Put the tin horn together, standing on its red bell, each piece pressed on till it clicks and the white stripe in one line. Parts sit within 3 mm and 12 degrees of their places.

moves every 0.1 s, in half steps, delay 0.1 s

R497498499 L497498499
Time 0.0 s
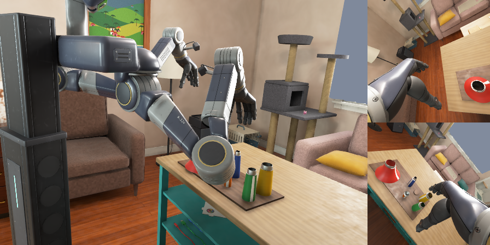C515 R545555467500600500560500580096t515488623i521606624m504606625r487607622l472604602e519558392 L507536560500600500440500420096t515512623i521394624m504394625r487393622l472396602e458538496

R497496499 L497496499
R497488499e500490500 L496488500e500490500
R496478500e500482500 L496480500e500480500
R496470500e498472501 L496470500e500472500
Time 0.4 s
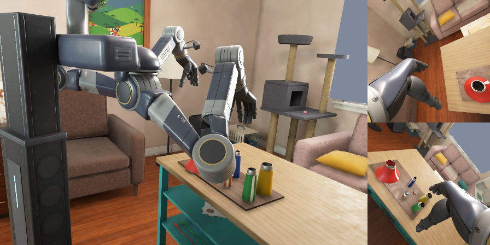C515 R545553466500600500560500580096t515488623i521606624m504606625r487607622l472604602e519557392 L507534560500600500440500420096t515512623i521394624m504394625r487393622l472396602e458537496

R496464500e498466501 L497464499e500464500
R497454499e501458502 L497454499e501456502
R497446499e505450502 L497448499e502450504
R498446501e507450501 L496446500e502450504
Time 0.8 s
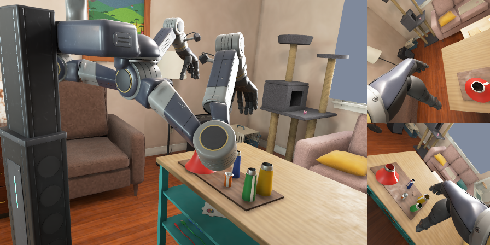C515 R545544466500600500560500580096t515488623i521606624m504606625r487607622l472604602e519550392 L507525560500600500440500420096t515512623i521394624m504394625r487393622l472396602e458529496

R496454502e503456501 L496454500e501456502
R496458500e500460500 L496458500e500458500
R497458499e500460500 L496458500e501460502
R497458499e500462500 L497460499e501462502
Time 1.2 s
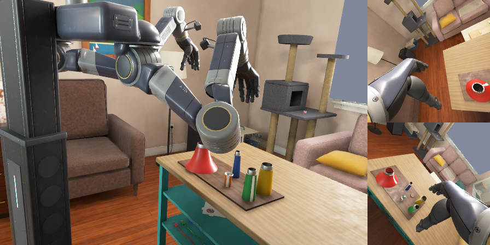C515 R545534467500600500560500580096t515488623i521606624m504606625r487607622l472604602e520539392 L507515560500600500440500420096t515512623i521394624m504394625r487393622l472396602e459519496

R496460500e498464501 L497462499e500462500
R496460500e498462501 L496460500e500460500
R497456499e500458500 L496456500e500456500
R497456499e500458500 L496458500e500458500
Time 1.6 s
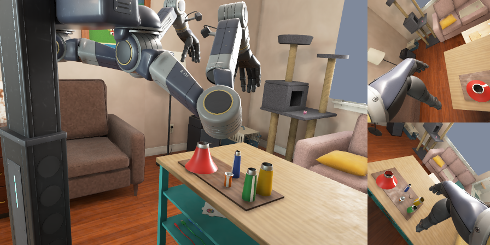C515 R545526466500600500560500580096t515488623i521606624m504606625r487607622l472604602e520530392 L507506560500600500440500420096t515512623i521394624m504394625r487393622l472396602e459510496

R496456500e501460502 L497458499e501458502
R496456500e501458502 L497456499e501458502
R496456502e500458500 L496454500e501456502
R497456499e500458500 L496456500e500456500
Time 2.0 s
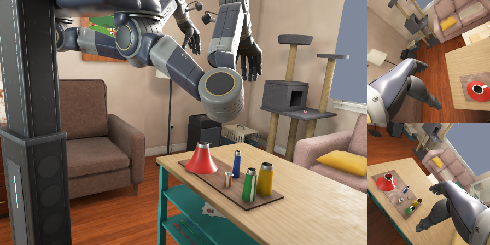C515 R545516467500600500560500580096t515488623i521606624m504606625r487607622l472604602e520521392 L507497560500600500440500420096t515512623i521394624m504394625r487393622l472396602e459501496

R497460499e498462501 L496460500e500460500
R496458500e500460500 L497458499e500458500
R496458500e500460500 L497458499e501460502
R497458499e501460502 L496458500e501460502
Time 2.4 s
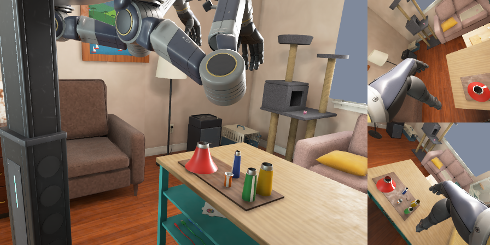C515 R545507467500600500560500580096t515488623i521606624m504606625r487607622l472604602e520512392 L507488560500600500440500420096t515512623i521394624m504394625r487393622l472396602e459492496

R497460499e500462500 L496460500e500460500
R496460500e501462502 L496460500e500460500
R496460500e501462502 L496460500e501462502
R496460500e498464501 L496462500e501464502
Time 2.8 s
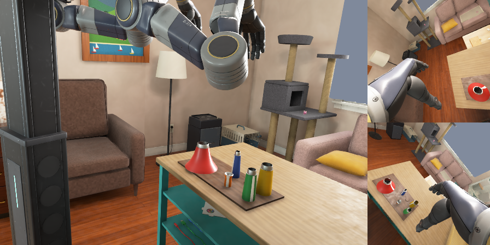C515 R545499466500600500560500580096t515488623i521606624m504606625r487607622l472604602e520503392 L507479560500600500440500420096t515512623i521394624m504394625r487393622l472396602e459483496

R496466500e494468500 L496468500e499466498
R496476500e493476499 L497478499e498474496
R497488499 L497488499
hold
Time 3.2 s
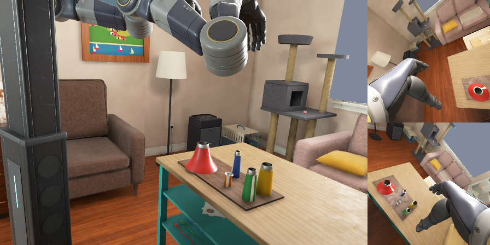C515 R545493467500600500560500580096t515488623i521606624m504606625r487607622l472604602e519496392 L507474560499600500440500420096t515512623i521394624m504394625r487393622l472396602e458476496

hold
L496496500
hold
hold
hold
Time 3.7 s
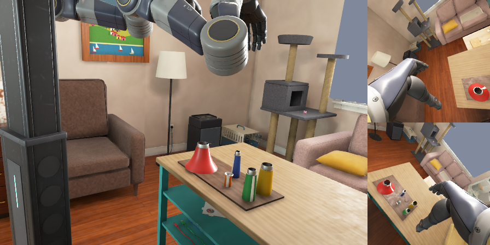C515 R545493467500600500560500580096t515488623i521606624m504606625r487607622l472604602e519496392 L507473560499600500440500420096t515512623i521394624m504394625r487393622l472396602e458476496

Ri501500500r500494501l500499500
Ri502500500m501500500r500467498l502482507
Rm502500500r502438474l505451500
Ri502500500m502500500r502443453l507437475
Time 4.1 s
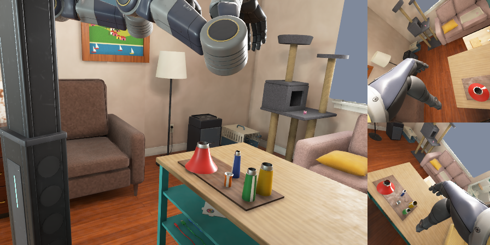C515 R545492466500600500560500580096t515488623i522605624m504606625r487597623l472600604e519496392 L507473560500600500440500420096t515512623i521394624m504394625r487393622l472396602e458475496

Rr503467451l505454453
Rr502492471l503482460
Rl500499479
Rl501500496
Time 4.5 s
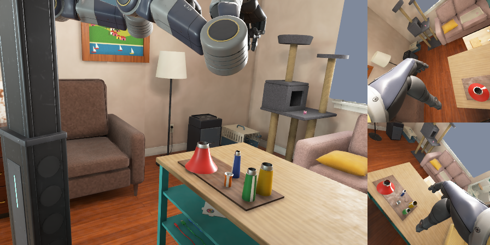C515 R545492466500600500560500580096t515488623i524605624m506606625r490540572l478538567e519496392 L507473560500600500440500420096t515512623i521394624m504394625r487393622l472396602e458475496

R501508502500502500500t500507501i500490501m500492500r500501496l501501496
R514530507500508500500t500512501i500485501m500488500
R528554514500520500500t500512501i500486500m500488500
R542578521500536500500t500513500i500490500m500488500
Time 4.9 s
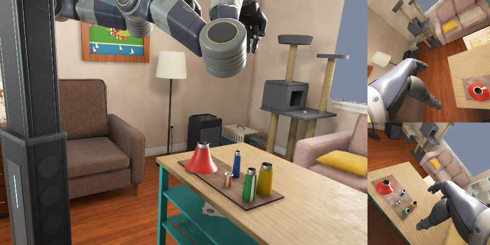C515 R546495467500600500562500578089t515494624i524596626m506600625r490540568l479539560e518498392 L507473560500600500440500420096t515512623i521394624m504394625r487393622l472396602e458475496

R550594526499546498500t500506500i500495500m500495500r500500499e481550521
R555602527501550497500t500506500m500495500e481550527
R555604527501554497500t500504500i500498500m500499500e484550535
R555606527499554498500t500512500i500495500m500495500r500500498l500500499e489546541
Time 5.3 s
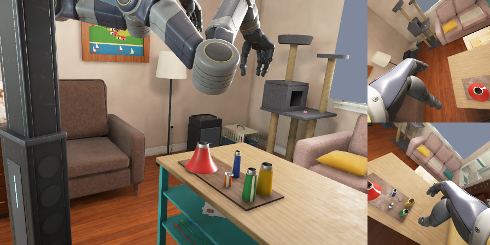C515 R558515472499600500583501555068t515505624i524587625m506590625r490540566l479539559e515508397 L507473560500600500440500420096t515512623i521394624m504394625r487393622l472396602e458475496

R553608528499554498500t500502500i500499500m500499500r499500500l500499500e492542547
R550610526501554497500t500498500i500501500m500498500e493540551
R547612524501554497500t500495500r500500501l500500501e497536554
R544614521499554498500e501532558
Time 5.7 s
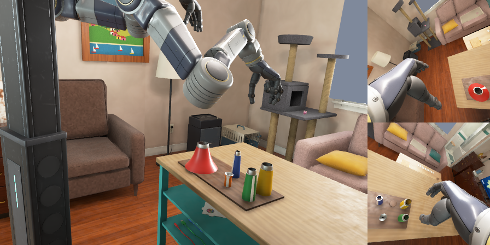C515 R570539478499600500598501518060t515510624i524585625m506587625r490540566l479539559e513518407 L507473560500600500440500420096t515512623i521394624m504394625r487393622l472396602e458475496

R540616518499554498500e503526564
R536618517499554498500e506520565
R530618514499554498500e507514569
R521614508501552497500e509510568
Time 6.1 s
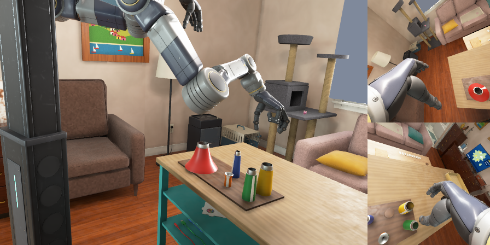C515 R579564482499600500598501479063t515508624i524586625m506586625r490540566l479539560e513523420 L507473560500600500440500420096t515512623i521394624m504394625r487393622l472396602e458475496

R510598504501542497500e507504558
R503574501501526497500
R499546498499512498500
R497520499
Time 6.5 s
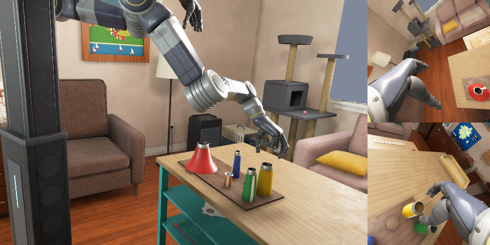C515 R583586484500600500587500451063t515508624i524586625m506586625r490540566l479539560e514525431 L507473561500600500440500420096t515512623i521394624m504394625r487393622l472396602e458475496

hold
hold
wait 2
R496496500
hold
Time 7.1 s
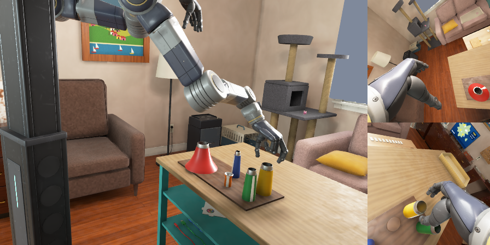C515 R583589484500600499586500450063t515508624i524586625m506586625r490540566l479539560e514525433 L507473560500600500440500420096t515512623i521394624m504394625r487393622l472396602e458475496

R495496498
R496496500
hold
hold
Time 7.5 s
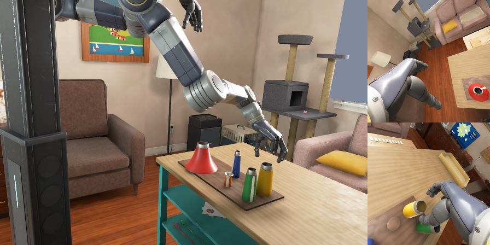C515 R582588484500600499586500450063t515508624i524586625m506586625r490540566l479539560e514525433 L507473560500600500440500420096t515512623i521394624m504394625r487393622l472396602e458475496

R497516499t500504500i500497500m500497500
R498538501502502499500t500505500i500495500m500495500
R498552501t500505500
R498556501t500505500i500495500m500495500
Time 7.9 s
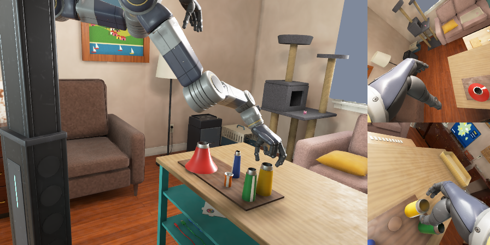C515 R583594484500600500586500449057t515511624i524583625m506583625r490540566l479539560e514526434 L507473560500600500440500420096t515512623i521394624m504394625r487393622l472396602e458475496

R498548501500500500500t500504500i500495500m500495500
R498534501t500504500i500495500m500495500
R497516499t500504500i500495500m500495500
Rt500504500i500495500m500495500
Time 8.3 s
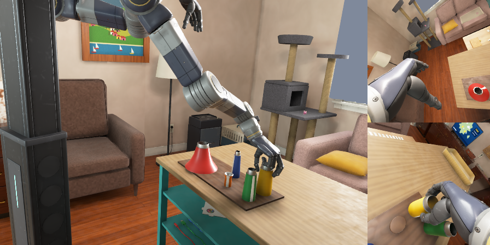C515 R583604484500600500586500449047t515515624i524577625m506577625r490540566l479539560e514526438 L507473560500600500440500420096t515512623i521394624m504394625r487393622l472396602e458475496

Rt500500499i500499500m500499500
Rt501513498i499494499m500494498r500500498l500500499
Rt502527494i499488497m500489496r500500497l500500497
Rt503537490i498483496m500484495l501500497
R498488501t503535490r500500497
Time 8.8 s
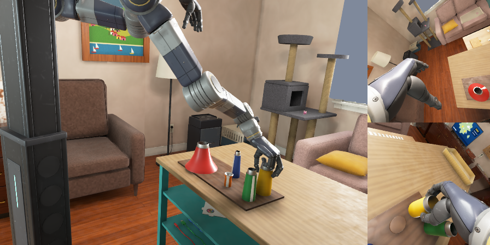C515 R583604484500600500586500449043t515517624i524575625m506575625r490540565l479539559e513526438 L507473560500600500440500420096t515512623i521394624m504394625r487393622l472396602e458475496

R496468500t503536489i498482496m500482494r500500497l501501498e508494488
R494448502500488500500l501500498
R491430504500470500500r500500497l500500498
R484426509500452500500r500500497l500500498
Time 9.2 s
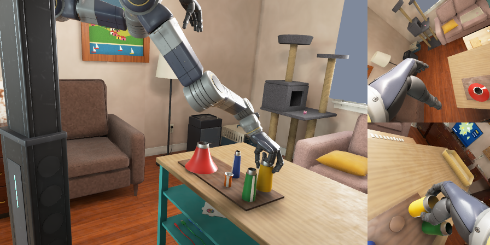C515 R583598485500600500588500452042t515518624i524575625m506575625r490540561l479540556e514526435 L507473561499600500440500420096t515512623i521394624m504394625r487393622l472396602e458475496

R478428516500440500500
R471436523500436500500r500501497l500501498e491496447
R465442530500436500500e499490451
R458450535500434500500e502486458
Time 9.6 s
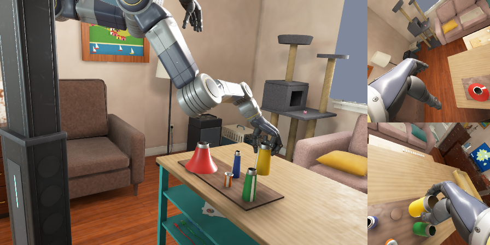C515 R579583488500600500600500491042t515518624i524575625m506575625r490540559l479540553e510527422 L507473560500600500440500420096t515512623i521394624m504394625r487393622l472396602e458475496

R454458539500434500500r499501499l500501499e505484465
R451464543500434500500e512478473
R447470544500436500500e521474478
R445476545500436500500r500501499l500501499
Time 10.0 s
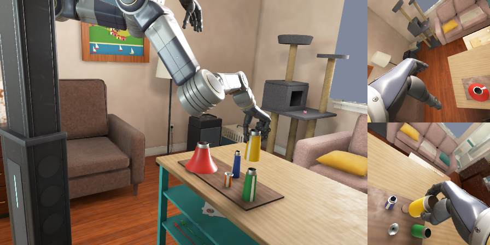C515 R569574497500600500592500540042t515518624i524575625m506575625r490541557l478541552e511523414 L507473560499600500440500420096t515512623i521394624m504394625r487393622l472396602e458475496

R445482545500434500500
R446486547500434500500
R444488548501434502500
R442490548501434502500e548456516
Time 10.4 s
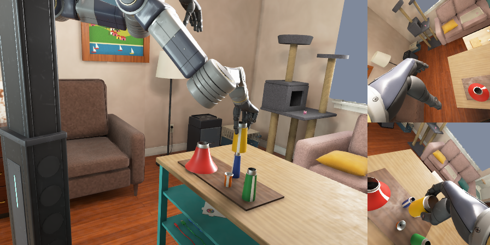C515 R558570507501600500562500578042t515518624i524575625m506575625r490542556l478542551e517516411 L507473560500600500440500420096t515512623i521394624m504394625r487393622l472396602e458475496

R442492548500436500500e548458527
R444494548500436500500
R444494548500434500500
R445492549500434500500
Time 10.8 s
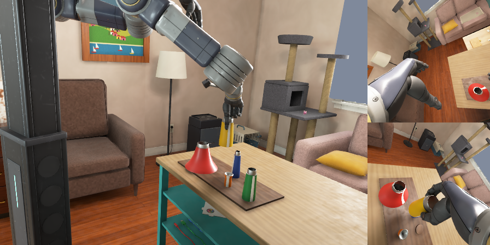C515 R546569517500600499517501598042t515518624i524575625m506575625r490542556l478542551e527508416 L507473560500600500440500420096t515512623i521394624m504394625r487393622l472396602e458475496

R442492548501434502500
R441494546501434502500
R444494548502436499500
R447500544502444499500e508494575
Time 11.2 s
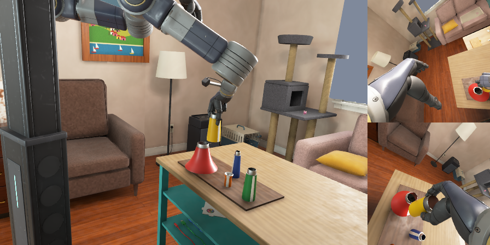C515 R535568528500600499468501595042t515518624i524575625m506575625r490542556l478542551e532505430 L507473560500600500440500420096t515512623i521394624m504394625r487393622l472396602e458475496

R457510536500460500500t505535489r500501500e501496563
R470512521500478500500e496502541
R484506509e497504519
Re500502504
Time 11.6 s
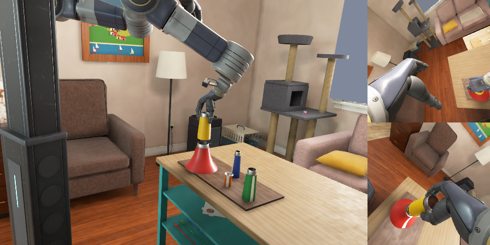C515 R526569536500600499441501580042t516518624i524575625m506575625r490543556l478542551e532505442 L507473561500600500440500420096t515512623i521394624m504394625r487393622l472396602e458475495

hold
hold
R497500499
R497502499
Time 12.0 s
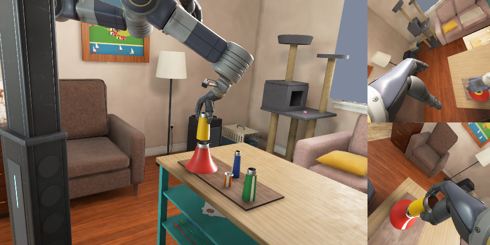C515 R526570536500600500440500580042t517518624i524575625m506575625r490543556l478542551e532505443 L507473560500600500440500420096t515512623i521394624m504394625r487393622l472396602e458475495

R499510498500498500500
R501520497502496499500t502536489i498481496m499483495
R499520498
R497516499
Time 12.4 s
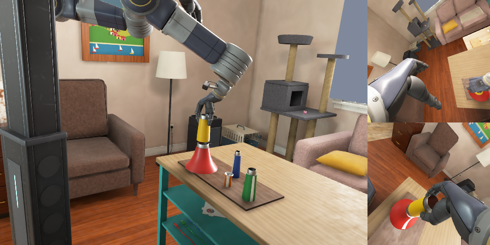C515 R526572536500600500439500579042t517518624i524575625m506575625r490543556l478542551e531506443 L507473560500600500440500420096t515512623i521394624m504394625r487393622l472396602e458475496

R497514499
R497514499
R497516499t502528493i498485497m500486496r500501499
R496518500t502525494i498487497m500487496
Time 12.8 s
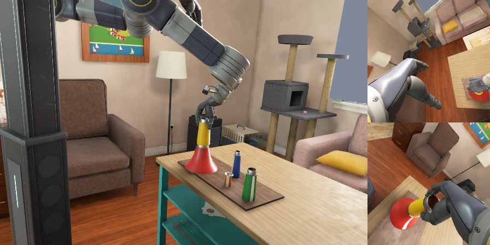C515 R526576536500600500439500579042t516518624i524575625m506575625r490543556l478542551e530508444 L507473560500600500440500420096t515512623i521394624m504394625r487393622l472396602e458475496

R496522500
R497524499
R499530498t502528493i498486497
R499536498497500499500t502531492i498485497m500485496e495506513
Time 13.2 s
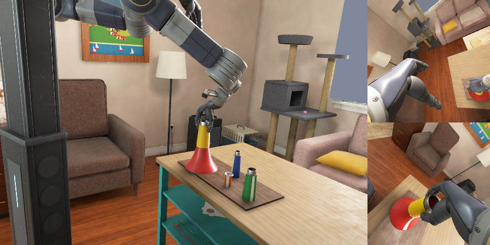C515 R526579536500600501439499579042t515517624i524574625m506575625r490544555l478542551e529510445 L507473560500600500440500420096t515512623i521394624m504394625r487393622l472396602e458475496

R499534498t502535490i498483496m500484495
R501526497t502537489
R501510497
R500494496i498483496m499484496
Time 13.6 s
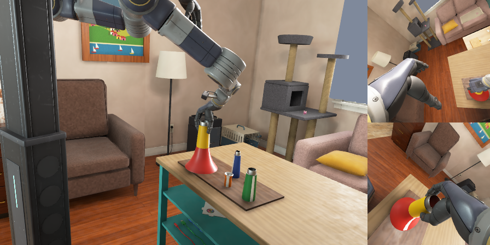C515 R526581537500600501439500580042t517516624i524574625m506574624r490544555l478542551e529510446 L507473560500600500440500420096t515512623i521394624m504394625r487393622l472396602e458475496

R498486496
R499482498
R497484497
hold
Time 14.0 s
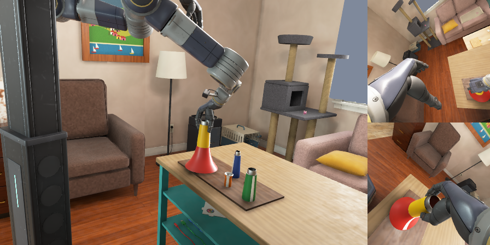C515 R527579537500600500439501579042t516517624i524574625m506574625r490544555l478542551e530509445 L508474561499600500440499420096t515512623i521394624m504394625r487393622l472396602e458475496

hold
hold
hold
Rt503536489m500482494
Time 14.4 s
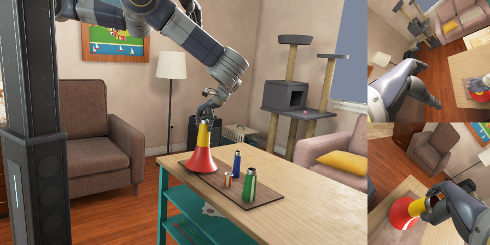C515 R526578536501600500439501579042t516517624i524574625m506574625r490544555l478542551e530509444 L507473560500600500440500420096t515512623i521394624m504394625r487393622l472396602e458475495

hold
hold
hold
R493504499504500498500
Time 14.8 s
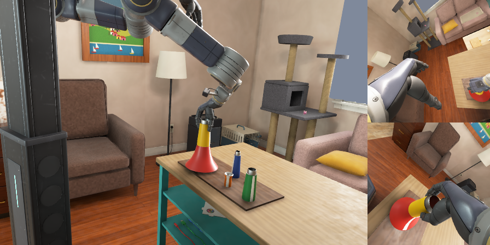C515 R527578536500600500439500579042t516517624i524574625m506574625r490544555l478542551e530509444 L507473560500600500440500420096t515512623i521394624m504394625r487393622l472396602e458475496

R492510501505500496500t503528493i498487497m500487496
R492510501503500497500t501510499i499495500m500495499
R496506500t500499500i500501500m500501500
R497502499502500499500t499498500i500502500m500502500
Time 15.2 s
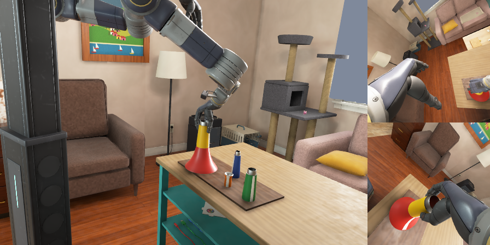C515 R526580537502600502439500579043t517516624i524574625m506574625r490544555l478542551e529510443 L507473560500600500440500420096t515512623i521394624m504394625r487393622l472396602e458475495

Rt499497500i500503500m500503500
Rt499497500i500504500m500504500
Rt499490499i500511500m500511500r500498504l501498503
Rt499493500i500509500m500509500l501497504
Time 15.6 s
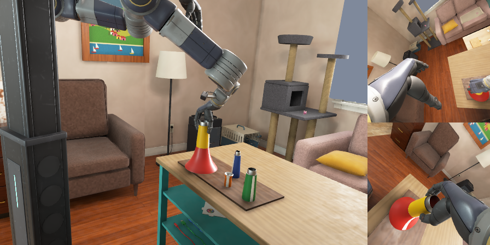C515 R526580537502600503439499579050t516513624i524578625m506578625r490544555l478542551e529511443 L507473560500600500440500420096t515512623i521394624m504394625r487393622l472396602e458475496

Rt500496500i500506500r500499505l500498504
Rr500499503
R495500498t500501500r500497504l500500502
Rr500498504
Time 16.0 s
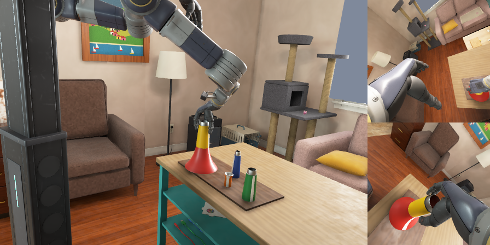C515 R526580537502600503439499579065t515506624i524586625m506586625r490542561l478540555e529511443 L507473560500600500440500420096t515512623i521394624m504394625r487393622l472396602e458475496

Rr500498504l500500502
Rr500500504
Rr500500504l500500502
R497488497r500501504
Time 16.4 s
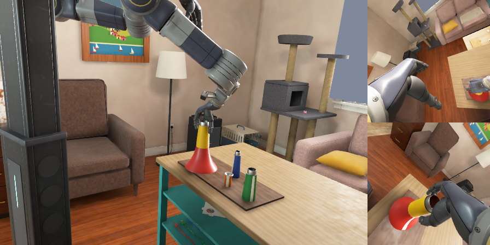C515 R526580537502600503439499579064t515507624i524586625m506587625r490539563l478540557e529511443 L507473560500600500440500420096t515512623i521394624m504394625r487393622l472396602e458475496

R495464498r500501505e514480498
R500432496500508500500t500506500i500495500m500495500r500501501l501499502
R506406489500520500500
R520420461498532501500
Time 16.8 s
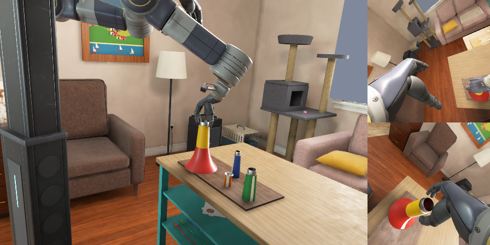C515 R526570536503600503443499582060t515509624i524584625m506584625r490540567l479539559e531507441 L507473561500600500440500420096t515512623i521394624m504394625r487393622l472396602e458475496

R542462424498538501500t500508500i500496500m500496500r500500498l500500499e502484412
R558496402498542501500t499500500i500499500m501500500r500500499l500501500e484498396
R562510395498544501500t500509499i500495499m500495499r500500498l500501499e469506396
R560516396499542503500t500497500i500501500m500501500r499500500l500500501e461508403
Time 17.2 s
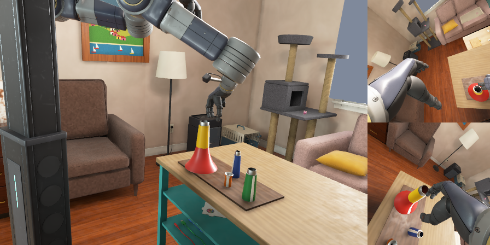C515 R536563519503600501469500595050t515515624i524580625m506581625r490540566l479539559e531503422 L507473560500600500440500420096t515512623i521394624m504394625r487393622l472396602e458475495

R560516396499542503500e456506412
R561516398498542501500m500502501r500500501e451506421
R561520398500542500500e449506430
R559528399500542500500
